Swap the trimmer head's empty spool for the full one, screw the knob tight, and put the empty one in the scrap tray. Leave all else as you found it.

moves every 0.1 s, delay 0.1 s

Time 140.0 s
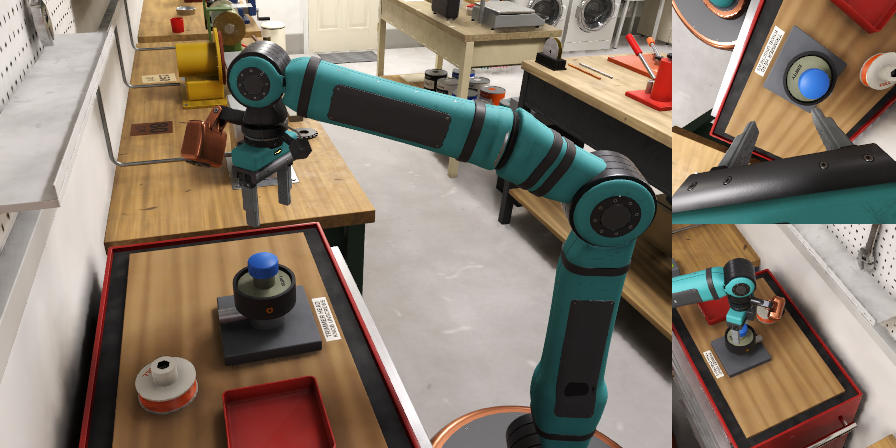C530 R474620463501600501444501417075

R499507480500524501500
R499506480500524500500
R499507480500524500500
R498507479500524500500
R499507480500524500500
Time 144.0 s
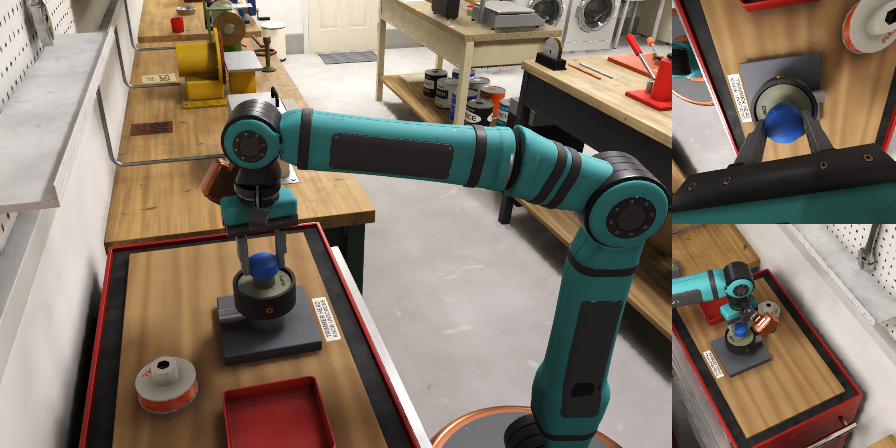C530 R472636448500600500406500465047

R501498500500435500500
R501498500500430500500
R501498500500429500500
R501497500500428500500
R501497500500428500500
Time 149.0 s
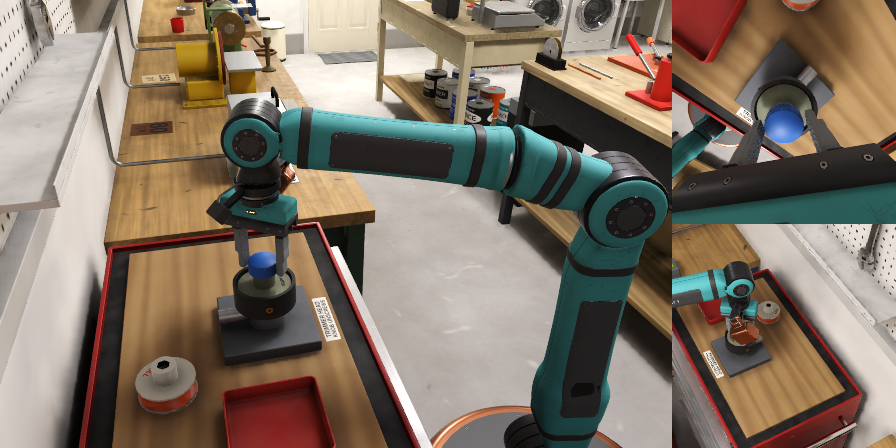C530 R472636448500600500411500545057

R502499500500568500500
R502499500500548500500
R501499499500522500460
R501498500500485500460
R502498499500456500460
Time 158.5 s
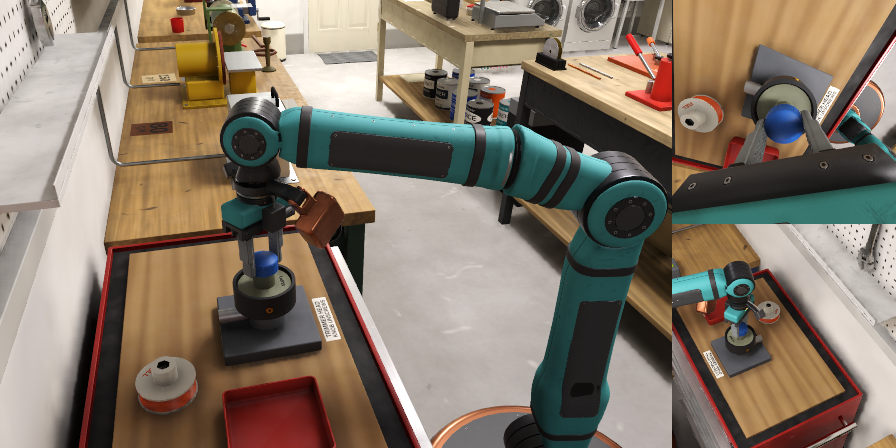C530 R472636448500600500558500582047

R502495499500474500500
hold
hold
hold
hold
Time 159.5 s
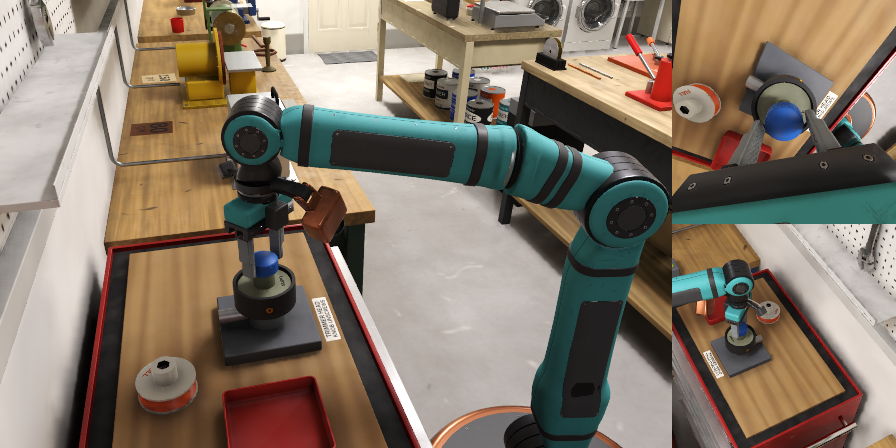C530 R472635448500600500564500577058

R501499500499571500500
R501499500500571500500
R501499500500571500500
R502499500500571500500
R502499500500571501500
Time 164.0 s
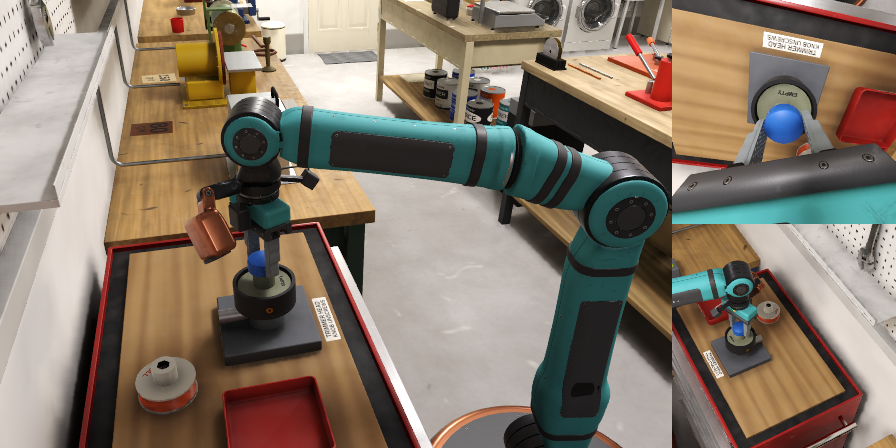C530 R472635448500600500569500427048

R501496500500429500500
R501496500500429500500
R501496500500429500500
R501496499500429500500
R501496499500429500500
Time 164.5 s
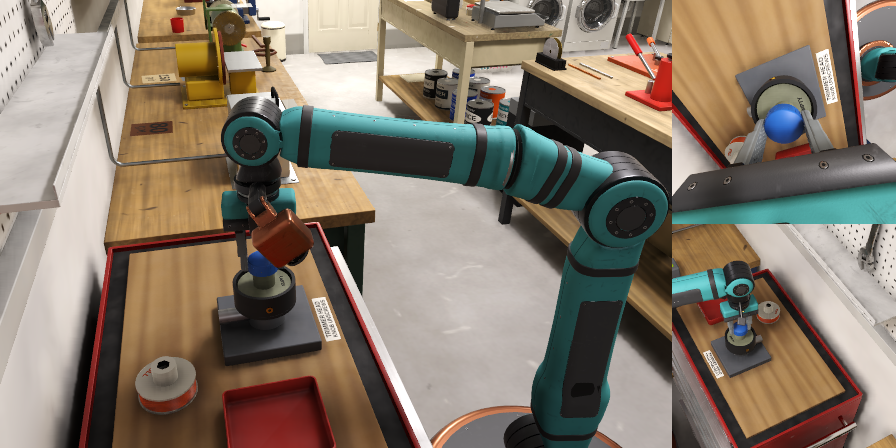C530 R472635448500600500597500523048

R502495499500429500500
R502495499500428500500
R502495499500432500500
R502495499500452500500
R502495499500475500500
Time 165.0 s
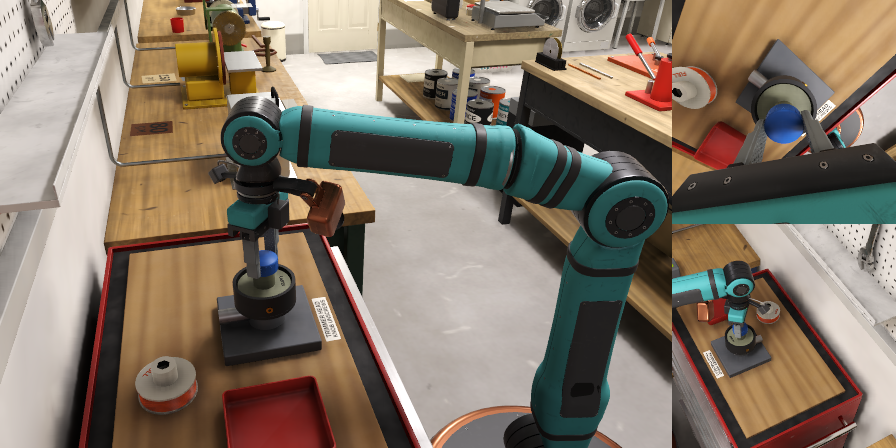C530 R472635448500600500531500595048

R502495499500492500500
hold
hold
hold
R502495499500523500510
R502496499500547500500
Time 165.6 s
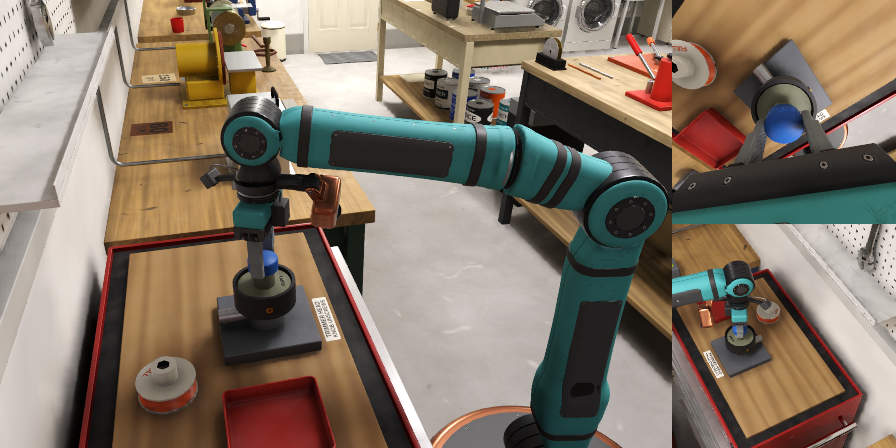C530 R472635448500600500518500598048

R501497500500566500500
R500500500500571500500
R501499500500571500500
R502499500500571500500
R502499500500571500500
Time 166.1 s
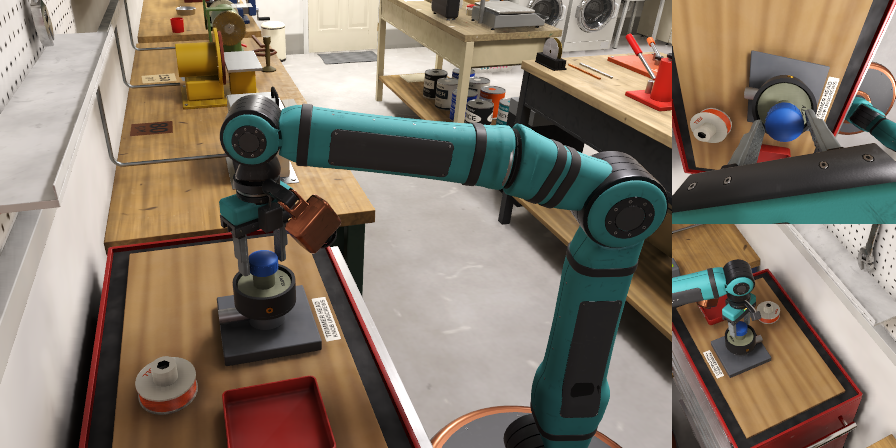C530 R472635448500600500585500553058

R501499500500571501500
R501499500500571501500
R502499500500571501500
R502499500500571501500
R502499500500571501500
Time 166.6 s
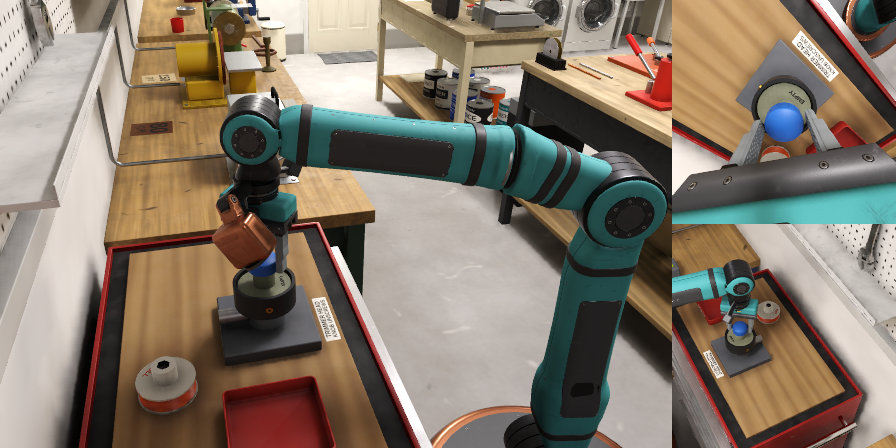C530 R472635448500600500589500454058

R501499500500571501500
R502499500500572501500
R502499500500572500500
R502499499500571500500
R501499499500571500500
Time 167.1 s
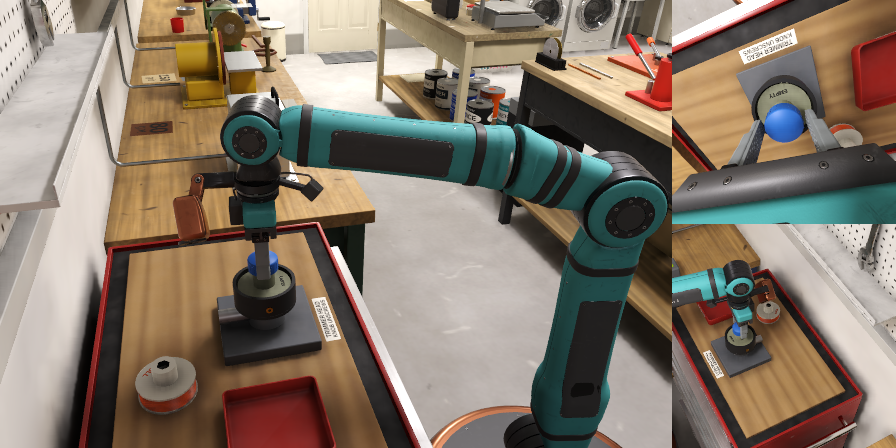C530 R472635448500600500515500401058

R501499499500571501500
R501499500500571501500
R502499500500571500500
R502499500500571500500
R502499499500571499500
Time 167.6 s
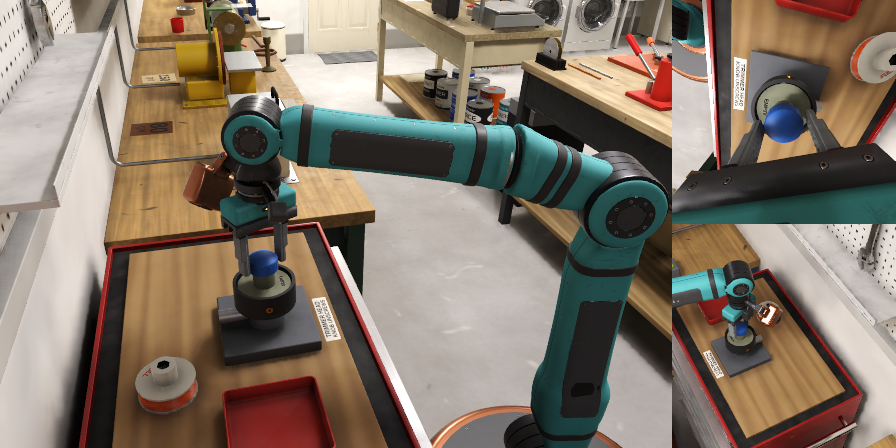C530 R472635448500600500416500446058

R502499499501571500500
R501499499501571500500
R501499500500571500500
R501499500500572500500
R502499500500572500500
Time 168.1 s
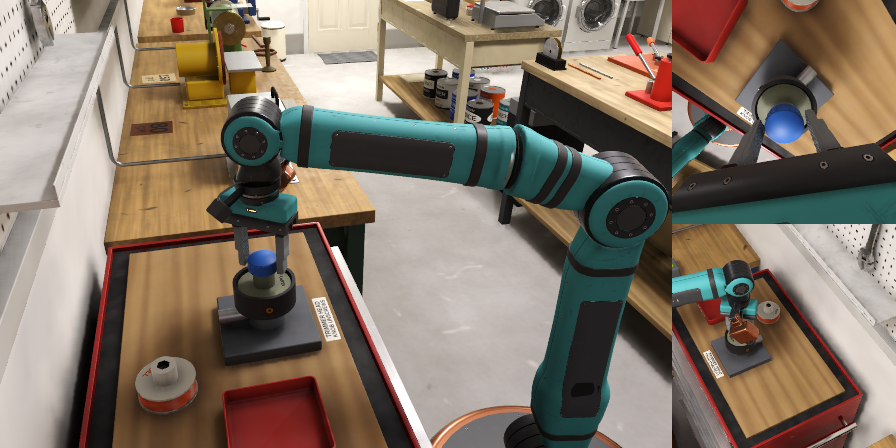C530 R472635448500600500411500545058

R502499500500568500500
R501499500500548500500
R501499500500522500460
R501499500500488499460
R502498499500461500460
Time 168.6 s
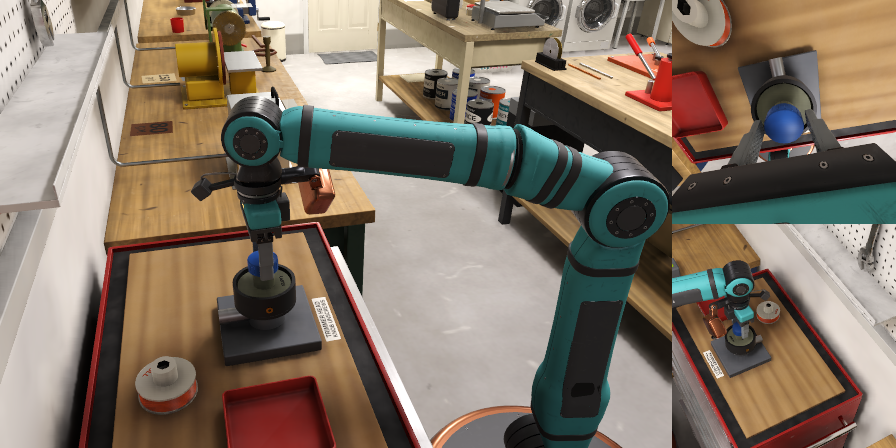C530 R472635448500600500474500596049

R502498500500442500490
R502498500500433500490
R502498500500430500490
R502498500500429500500
R502497500500429500500
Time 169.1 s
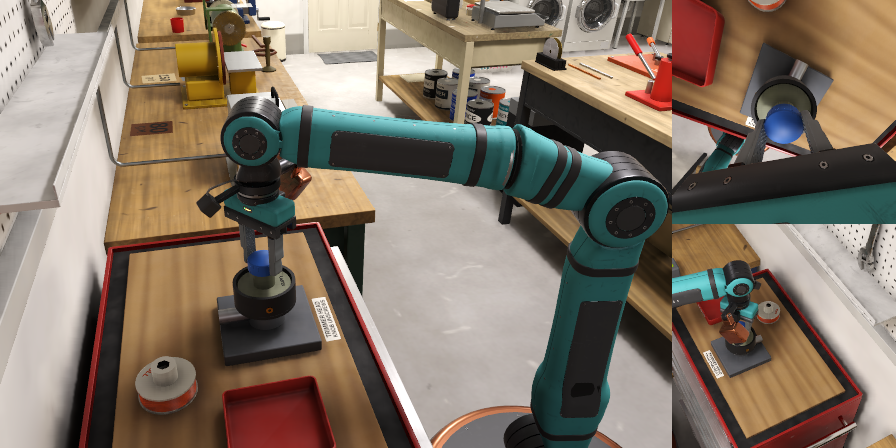C530 R472635448500600500415500552047

R502497500500429500500
R502497500500429500500
R502497500500429500500
R501497500500429500500
R501497500500429500500
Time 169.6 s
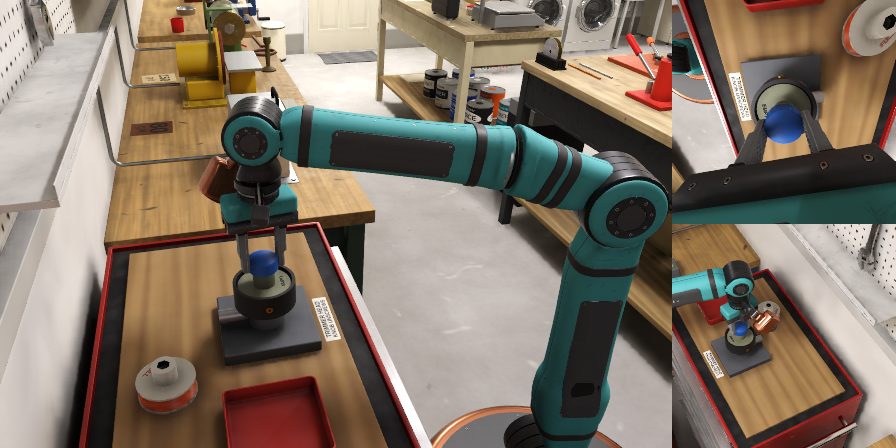C530 R472635448500600500412500453047

R501496500500428500500
R501496500500428500500
R501496500500428500500
R501496500500429500500
R501496500500429500500
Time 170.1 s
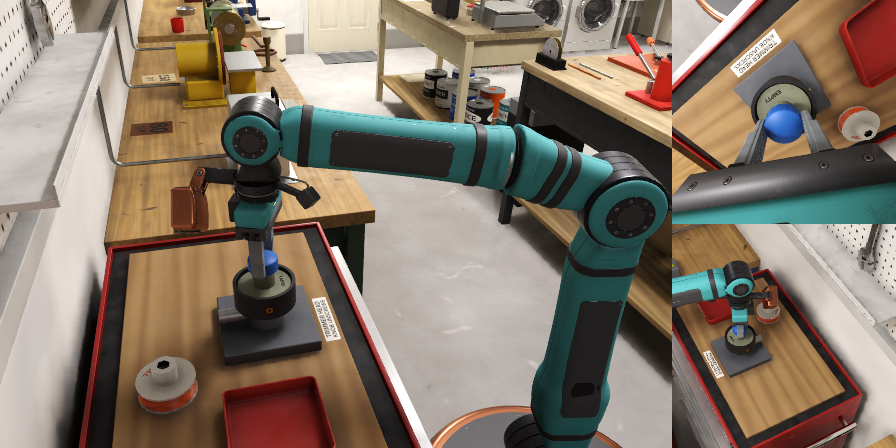C530 R472635448500600500486500401047

R501496500500430500500
R501496499500432500500
R501495499500438500500
R501496499500457500500
hold
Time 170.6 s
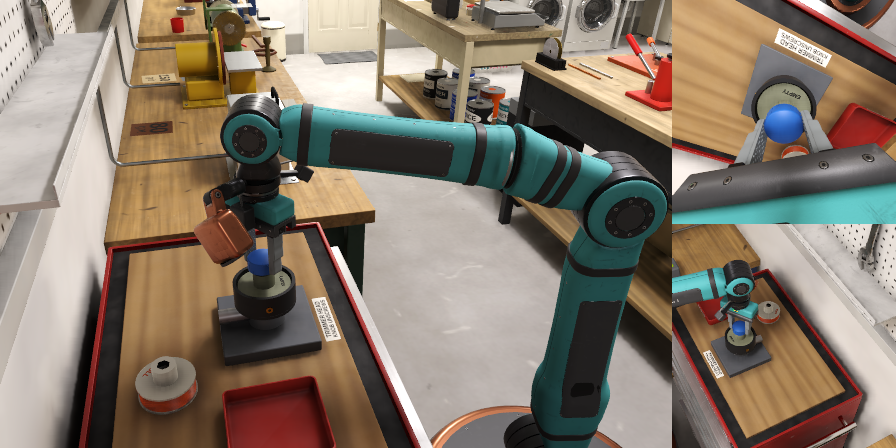C530 R472635448500600500577500437047

R502499500
hold
hold
hold
R501488501500505501500
R499479503500510501500
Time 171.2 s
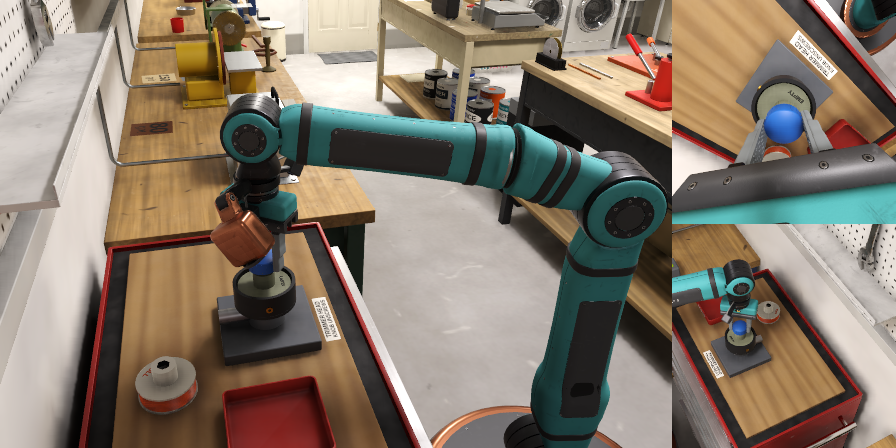C530 R472634448500600500592500460047

R492480513500517500500
R484491523500521500500
R476508534500524500500
R472519540500524500500
R472527542501524500500
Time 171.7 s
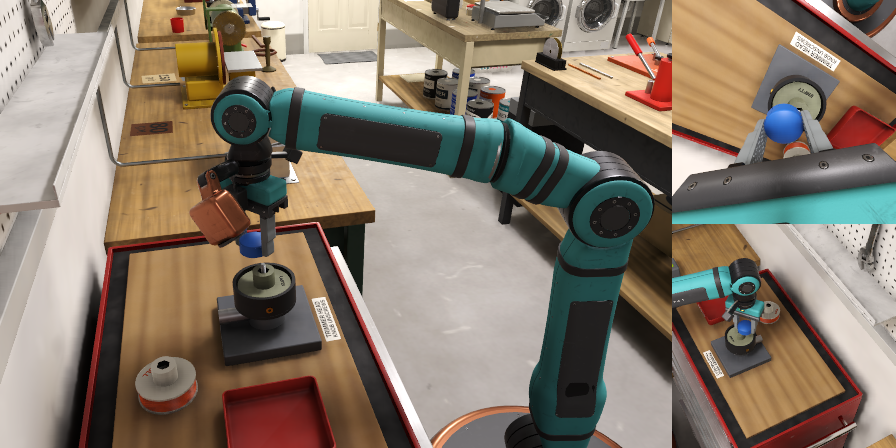C530 R467630454500600499580500440047

R473532541501524500500
R475536538501525500500
R475539536501525501500
R476543534501524501500
R478546532500522501500
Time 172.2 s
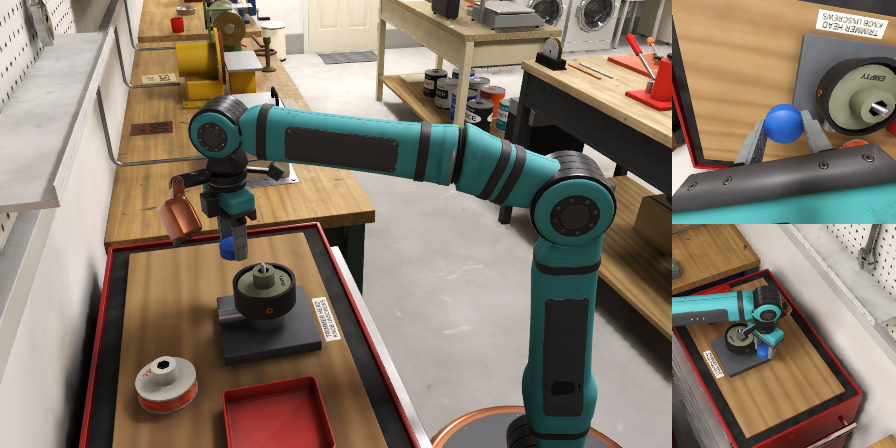C530 R455644471500600500554500416047

R485548523500516500500
R492547514500510500500
R498537505
R501524501
R501511500
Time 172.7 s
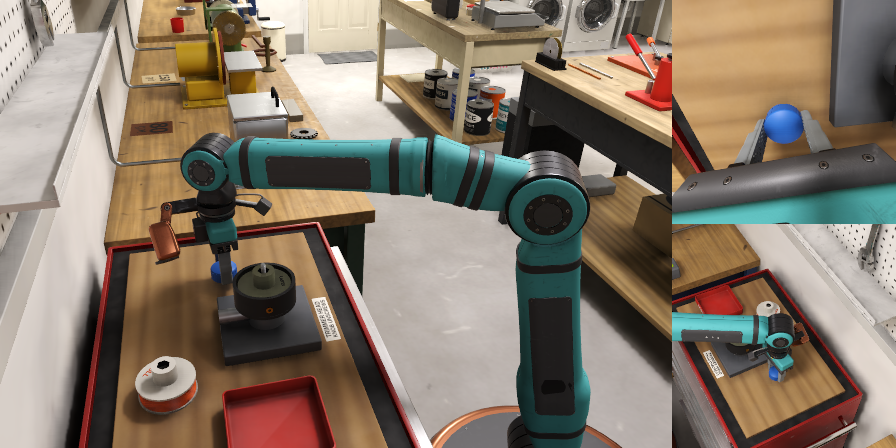C530 R448662480501600500534500406047

R501504500
R501500500
hold
hold
R501500500500500500521
hold
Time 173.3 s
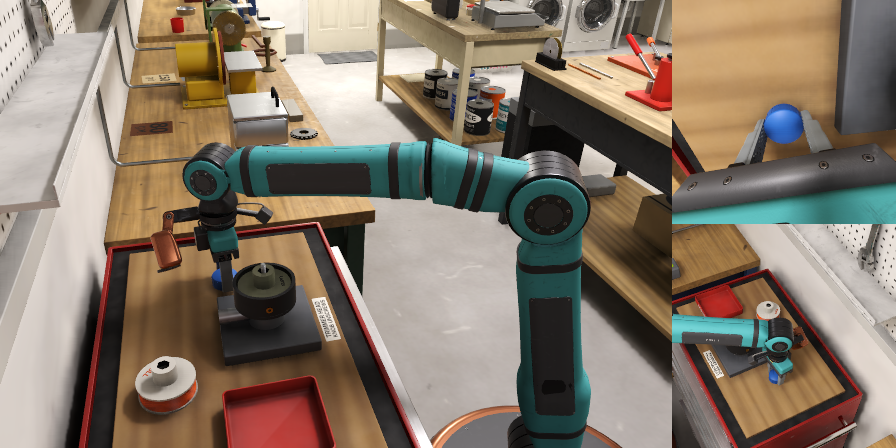C530 R448667480500600500534500406047

hold
hold
R502491500
R502480500
R503465497500501503500
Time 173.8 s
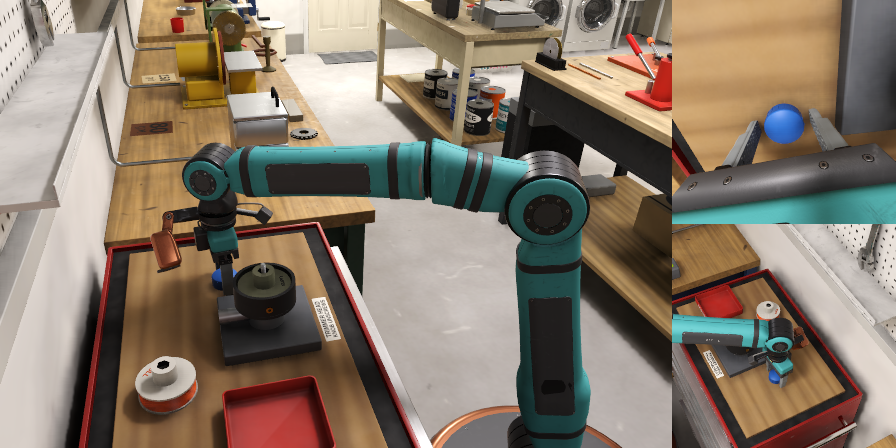C530 R448667480500600500534500406068

R506453493499503506500
R511447487497505511494
R516447482495506515500
R518450479495507518500
R519452477495508520500
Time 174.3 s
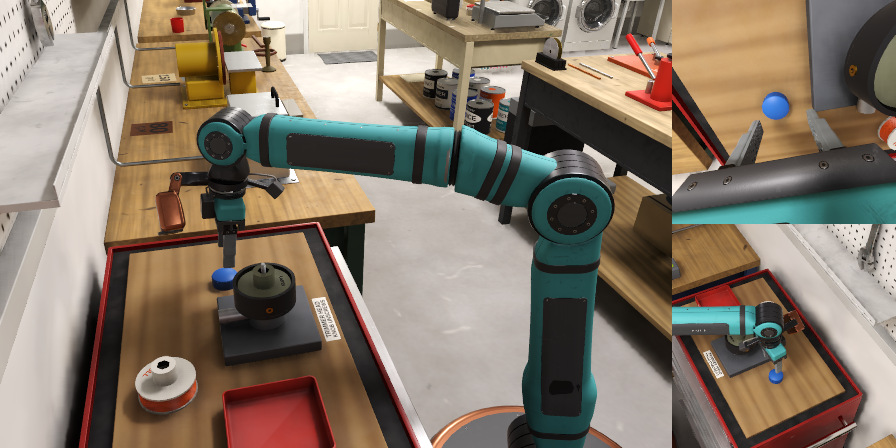C530 R451647476488599496528500404062

R519455476495509521500
R521459475495509521500
R522465475496508521500
R524471473497508521500
R526479472497508521500
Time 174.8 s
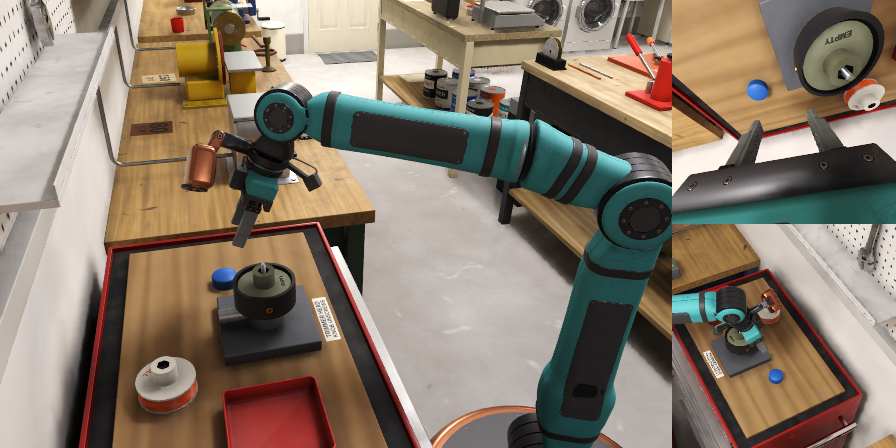C530 R460630466458591493516500401062

R528485471497508521500
R529492470498508521500
R531499469499508521500
R529504471499507520500
R526506475499506516500
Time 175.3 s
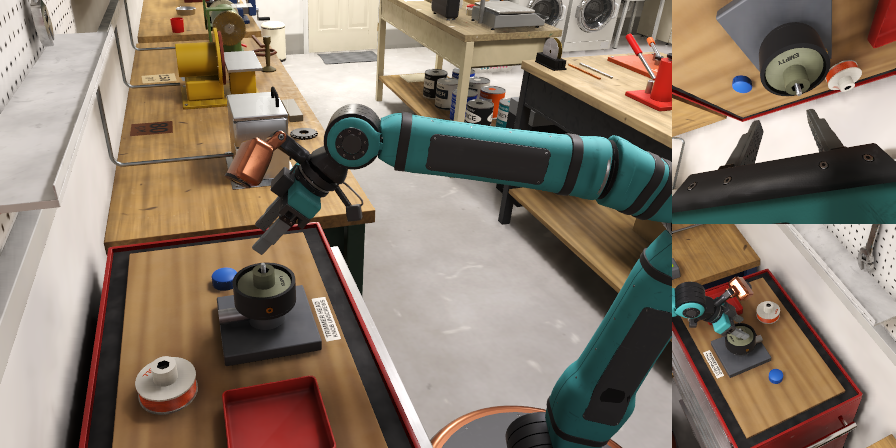C530 R470626455435576497505500400062

R518505483500504511500
R510503490500502506500
hold
hold
hold
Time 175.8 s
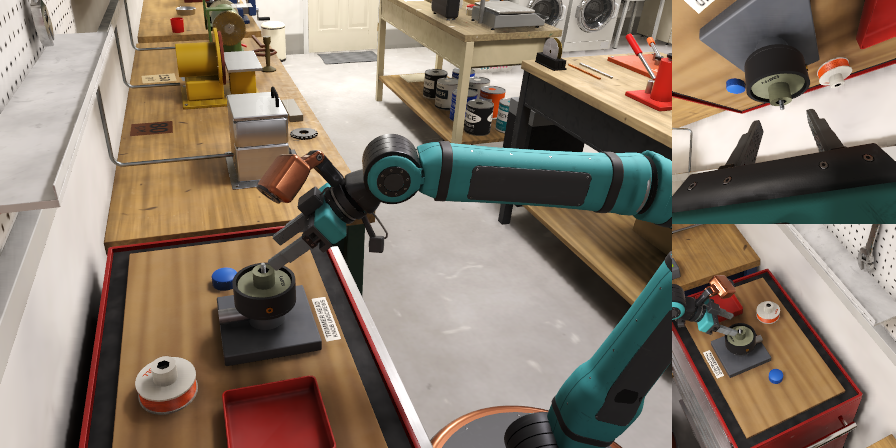C530 R477628448423564501499500400062

hold
hold
R501500501
R500500502
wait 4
R496510500
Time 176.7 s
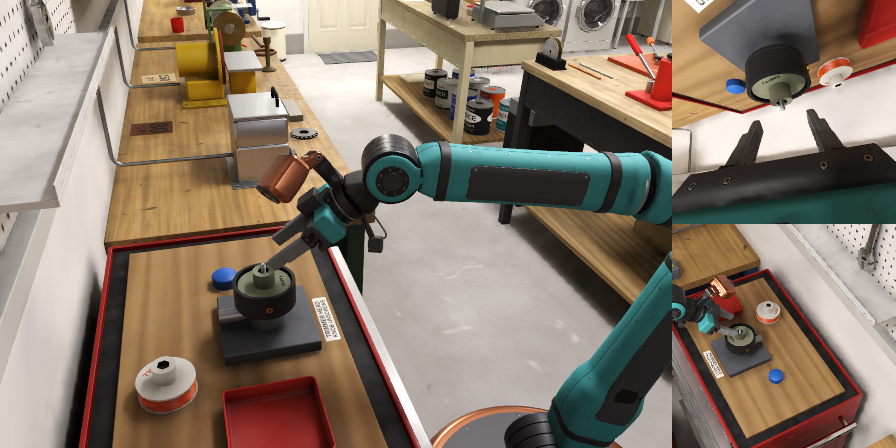C530 R476628448424564501499500400062

R491522500
R486530501
R485528501
R488521501
R491514501
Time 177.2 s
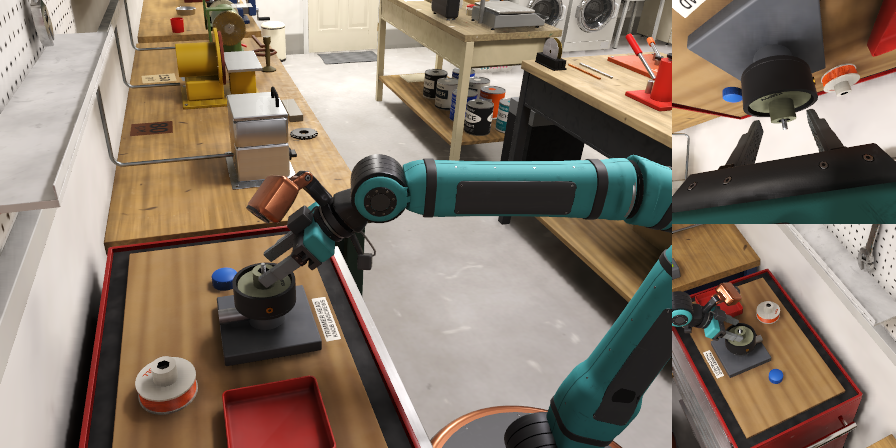C530 R472638448424564501499500400062

R495507501
hold
hold
R501499500500501500460
R501499500500500500460
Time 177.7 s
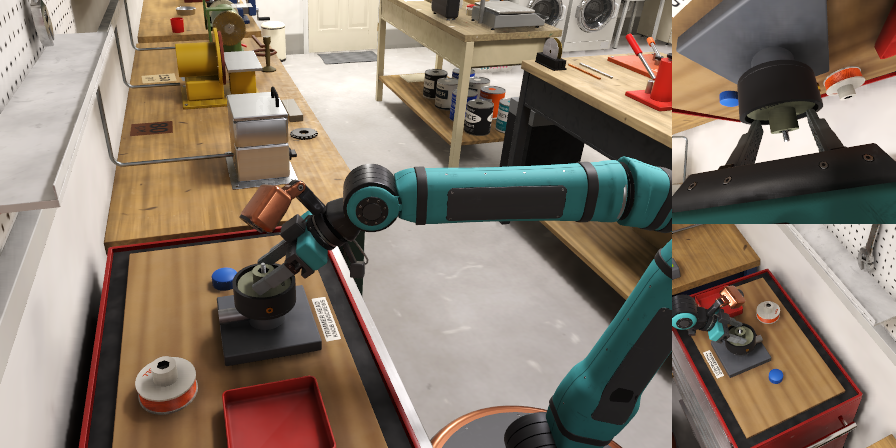C530 R470641448423564501499500400061

R501499500500500500460
R501499500500500500466
hold
hold
hold
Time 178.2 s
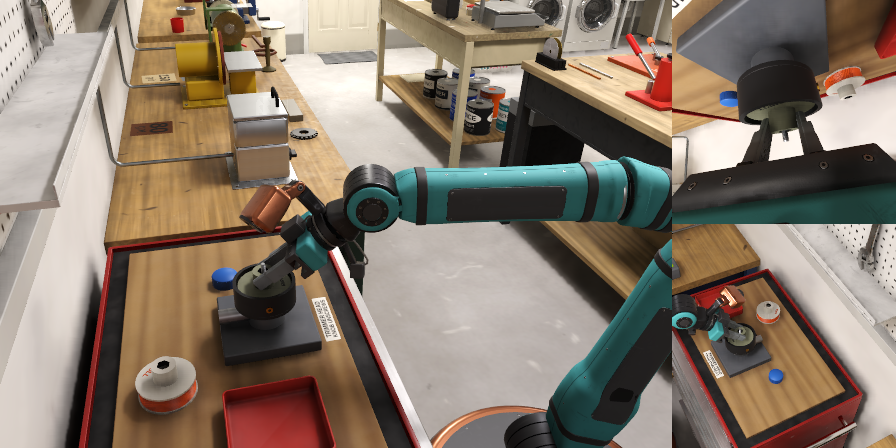C530 R470641448424564501499500400033

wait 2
R501485501
R501470501
R501456501
R502451499
R502452490500498500500
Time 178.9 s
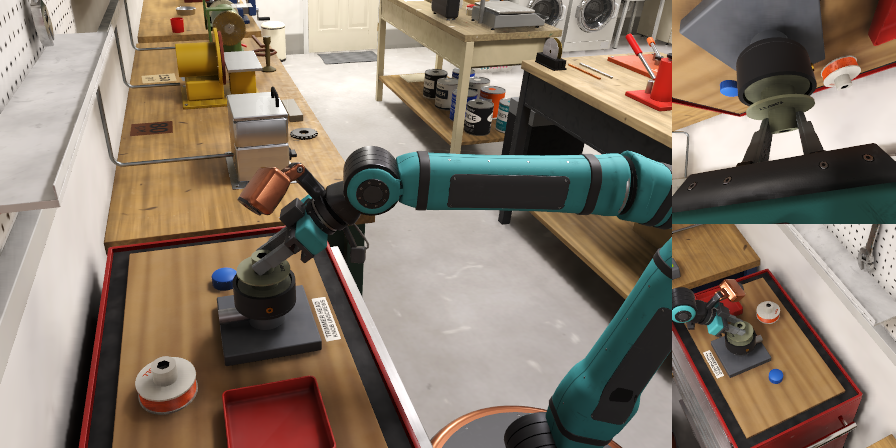C530 R470631448424565501499500400033

R504459478500496500500
R507482461500493501500
R510507447499491501500
R511526439500490501500
R511532435500489500500
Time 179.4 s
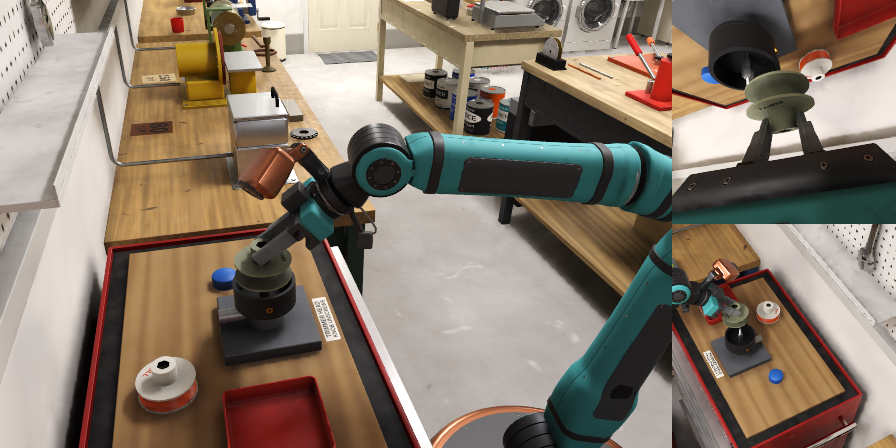C530 R472623435424564495506500400033

R512534434500489500500
R512534434499488500500
R513534435499488500500
R512533436499489499500
R511531440499490499500
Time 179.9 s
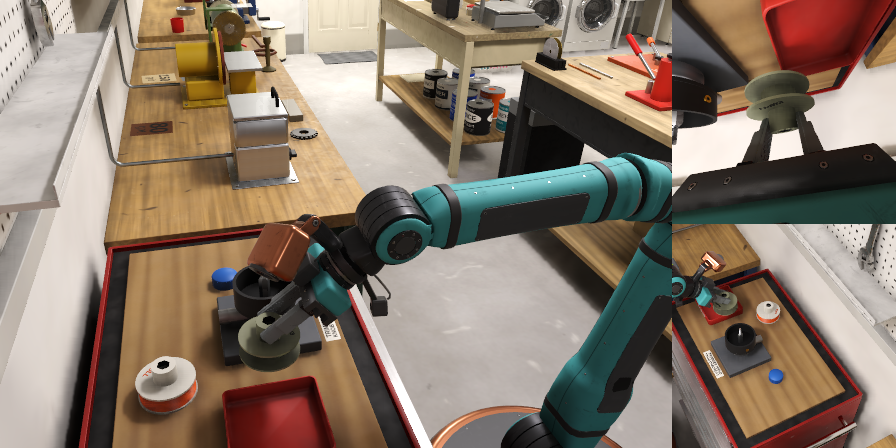C530 R476635410425564485520501402033

R510527448499491500500
R507518466
hold
hold
hold
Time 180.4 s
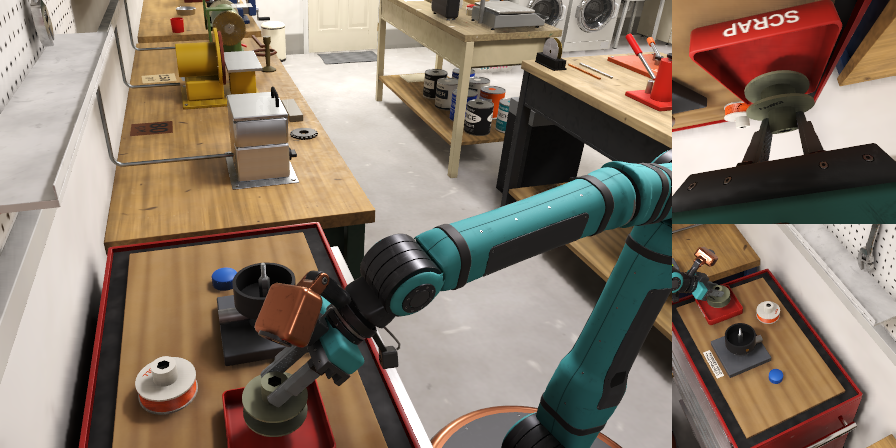C530 R479646391427564476531500405033

hold
R501510501
R501520501
R501526501
R500523501500499500500
R501517501
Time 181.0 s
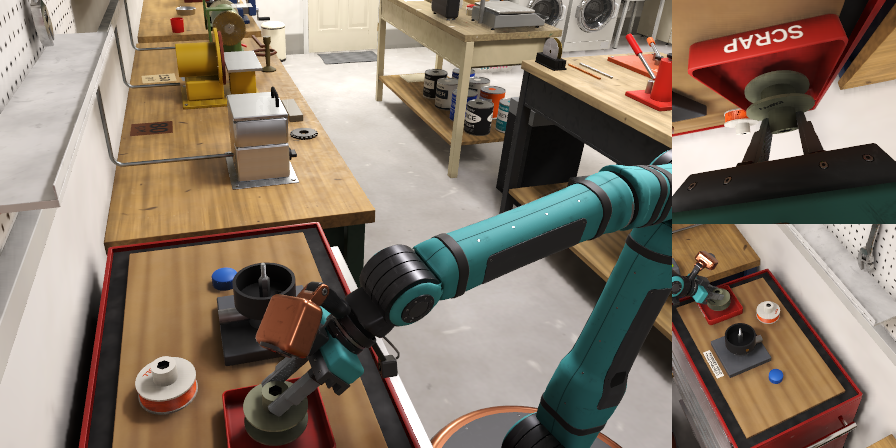C530 R479651391427564476531500405033

R501511501
R501506501
hold
hold
R500500501500500500529
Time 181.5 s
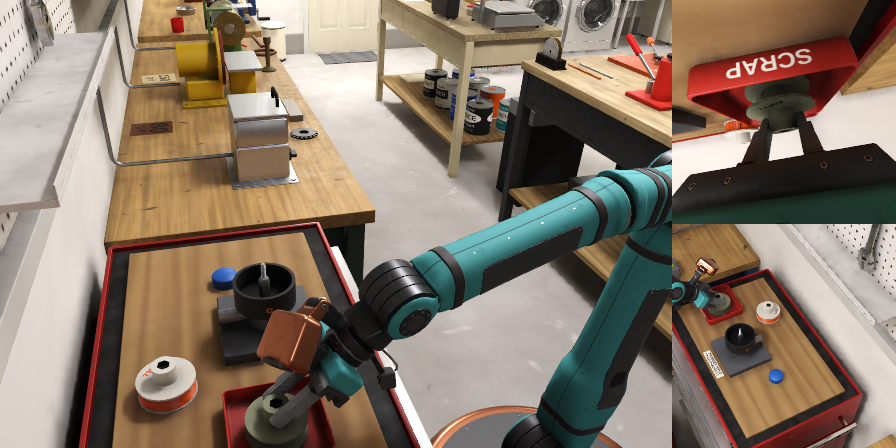C530 R479656391428564476532500405033

hold
hold
hold
R502496501
R507487502
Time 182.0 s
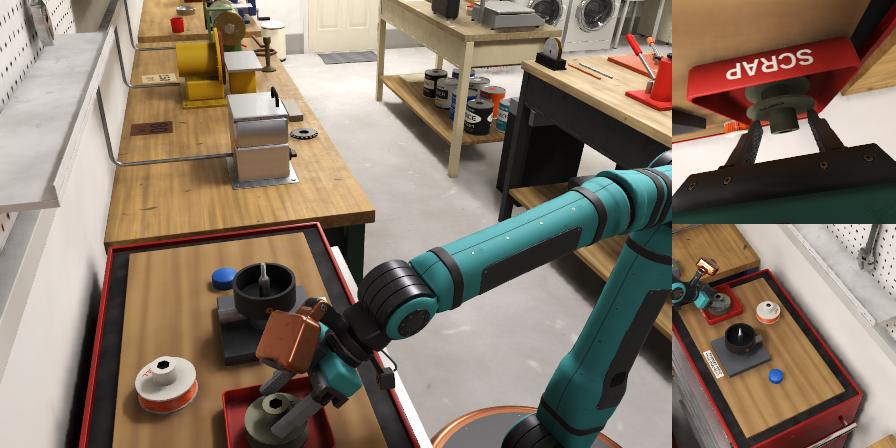C530 R479656391428565476532500405062

R511475504
R507463510500501500500
R496457516
R474464522500502499500
R455475526501503499500
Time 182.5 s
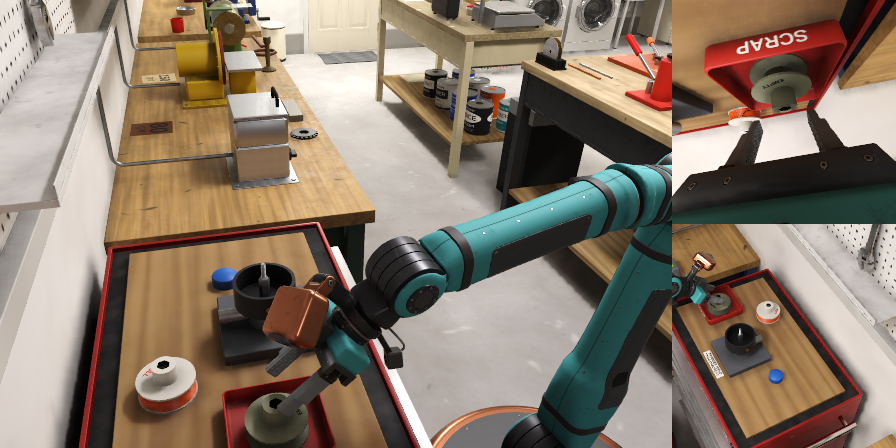C530 R481646394427565476531500405062

R442489528501503499500
R437497529501503499500
R438504529500503500500
R440509528500503500500
R449511524500503500500
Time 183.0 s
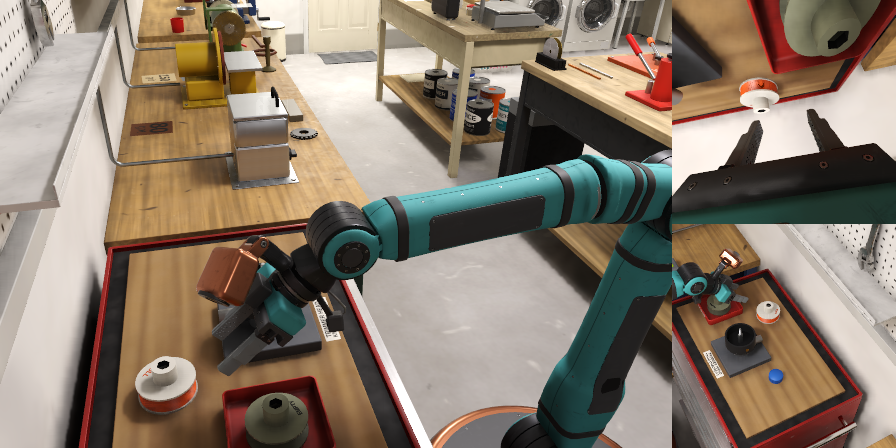C530 R458641404428566479528500404062

R460510519
R476506512500502500500
hold
hold
hold
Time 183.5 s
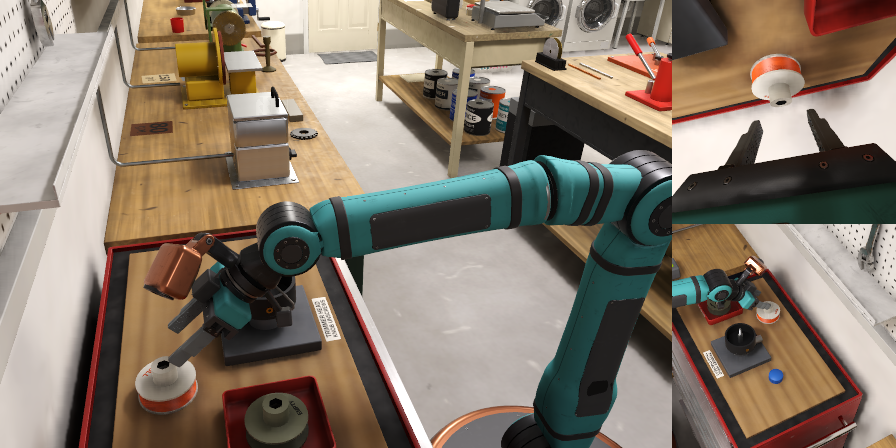C530 R442645411428567481525500403062

hold
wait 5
R497510498
R492522497
R487530496
R486528496
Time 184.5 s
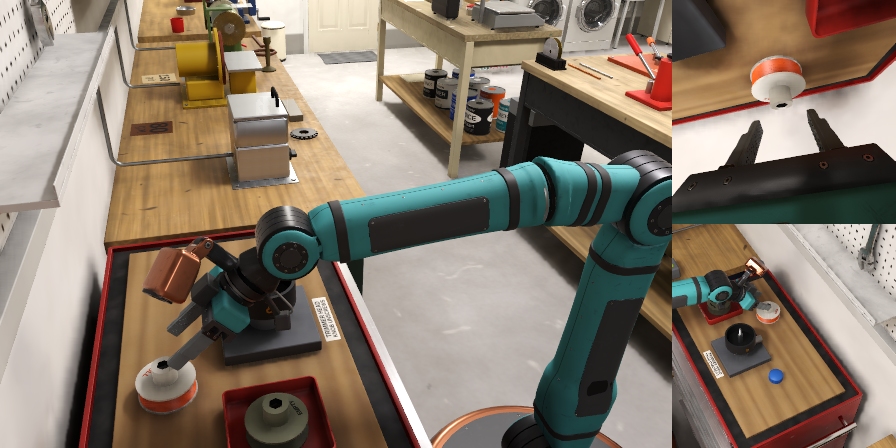C530 R441648411428567481525500403062

R488521497
R492514498
R495507499
hold
hold
